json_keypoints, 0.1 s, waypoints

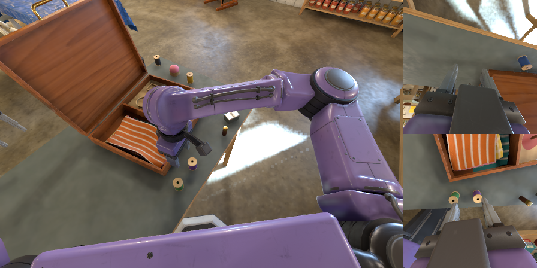R 342 30 130, 0 0 -100, 85 -53 0, 54. L 478 569 121, -21 -39 -89, 82 -57 6, 54. Base. Camera 119 -8 581, 53 -7 -84, -12 -99 0
{"right": {"points": [341.8, 29.8, 250.2, 310.5, 49.2, 130.1, 373.6, 9.9, 130.3]}, "left": {"points": [503.2, 616.2, 228.4, 508.1, 547.7, 123.1, 447.2, 590.1, 119.0]}, "base": [0.0, 0.0, 0.000]}

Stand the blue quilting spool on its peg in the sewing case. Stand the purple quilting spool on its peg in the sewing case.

{"right": {"points": [343.3, 17.8, 244.2, 313.1, 36.8, 123.7, 376.2, -2.5, 124.6]}, "left": {"points": [511.0, 625.2, 211.8, 532.8, 552.0, 112.1, 461.0, 571.1, 110.1]}}
